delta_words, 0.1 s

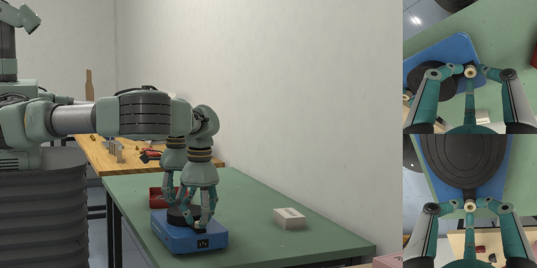R -3 407 1213, 0 100 0, 97 0 -24, 29, tips 0 -22 147, 19 11 146, -20 11 147. L -67 406 1384, 0 100 0, -45 -1 89, 29, tips 0 22 146, 19 -12 146, -19 -11 146. Base. Camera 489, 0 16 99, 100 0 0

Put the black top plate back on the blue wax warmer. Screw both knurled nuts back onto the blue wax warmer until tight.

R down 2 away 1 ccw 18 open 1t500500500i500500500m500500500 L right 1 down 2 ccw 17 close 1i500500500m500500500 B500500500
